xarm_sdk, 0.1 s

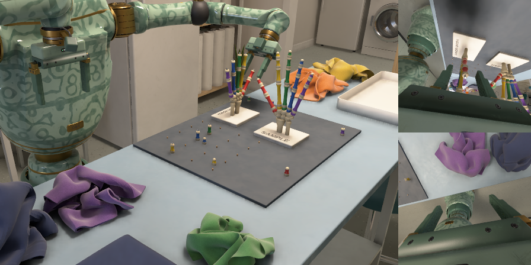R 381 -156 1040, 0 0 -100, 0 -100 0, 110. L 442 531 952, 1 -65 -76, 100 2 0, 54. Base. Camera 1238 -661 1391, -59 68 -43, 75 66 2
right.set_servo_cartesian([380.8, -156.1, 1039.9, 180.0, 0.1, 0.0])
right.set_gripper_position(850)
left.set_servo_cartesian([441.7, 531.3, 952.0, 179.9, 40.2, 91.1])
left.set_gripper_position(418)
base.move(0.0, 0.0, 0.0)

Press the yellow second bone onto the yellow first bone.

right.set_servo_cartesian([380.8, -156.3, 1039.9, 180.0, 0.0, 0.0])
left.set_servo_cartesian([444.3, 515.6, 978.8, 180.3, 37.4, 91.4])
base.move(0.0, -0.2, 0.0)
